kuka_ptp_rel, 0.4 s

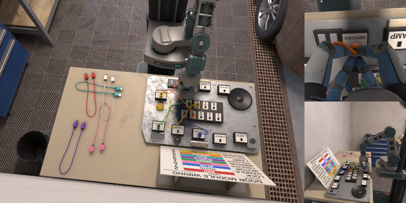R joints -103 106 8 122 0 55 -47, 315 144 79, -9 1 -100, 73 68 -6, 10, tips 0 -19 157, 19 0 157, 0 10 153, -9 0 153. Torso joints 590. Base. Camera 830 6 1074, -38 -3 -93, -11 99 1

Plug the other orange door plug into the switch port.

PTP_REL {A1 -1.98, A2 1.67, A3 -4.63, A4 6.29, A5 -0.07, A6 -8.21, A7 0.56}
GRIP(0.0)
SET_torso({t1 3.1})
